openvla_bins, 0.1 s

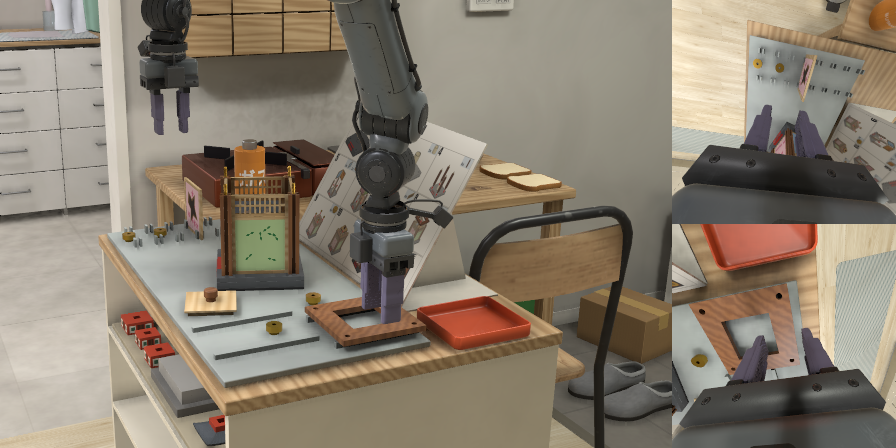R 65 120 1380, -2 95 30, 43 28 -86, 49. L -301 -178 1738, -1 95 31, 90 -12 42, 35. Base. Camera 1362, 2 -95 -31

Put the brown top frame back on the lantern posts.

128 133 130 128 128 128 132 128 128 128 128 128 128 94 128 128 128
